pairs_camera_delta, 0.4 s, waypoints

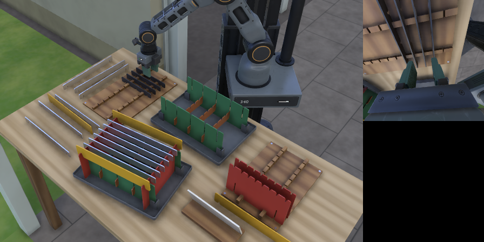R -133 -216 1697, 1 70 71, 65 -54 53, 36. Base. Camera 1952, 0 -70 -71

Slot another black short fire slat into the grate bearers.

position x=-27 y=+14 z=+46 rotation rx=+0.1 ry=-0.5 rz=+0.4 grip=-20 | base forward=+0 left=+0 turn_left=+0.0
